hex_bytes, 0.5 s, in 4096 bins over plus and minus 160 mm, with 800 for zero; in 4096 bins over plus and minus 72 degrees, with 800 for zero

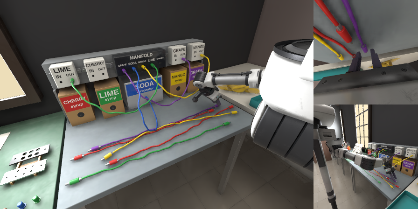R 330 466 725, 57 78 26, -42 0 91, 28. Base. Camera 499, -3 54 84, 100 5 0

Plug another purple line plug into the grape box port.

87C7FE8958087F6800FF3800800800
